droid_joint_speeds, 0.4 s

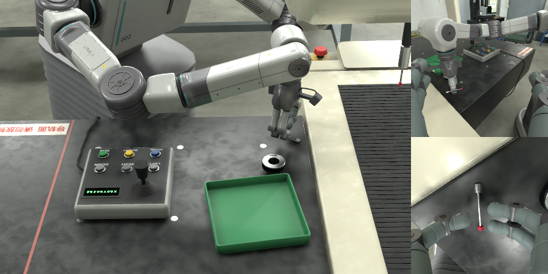R joints 99 14 -67 71 -110 103 -55, 673 1 22, 1 0 -100, 30 -95 0, 19, tips 0 -19 129, 12 17 130, -12 17 130. L joints 50 36 3 101 -61 92 -146, 563 211 246, -2 -99 -15, -100 3 -7, 126, tips 0 75 145, 12 -74 147, -12 -74 147. Torso joints 69. Camera 1500 -1018 965, -60 54 -59, 69 72 -4

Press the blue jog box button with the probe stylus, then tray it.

[-0.01, -0.01, -0.01, -0.03, 0.00, -0.01, -0.02, 0.85, 0.000, 0.000, 0.000, 0.000, 0.000, 0.000, 0.000, 0.000, 0.000, 0.00, 0.00, 0.00, 0.00, 0.00, 0.00, 0.00, 0.00, 0.000, 0.000, 0.000, 0.000, 0.000, 0.000, 0.000, 0.000, 0.000, 0.000]
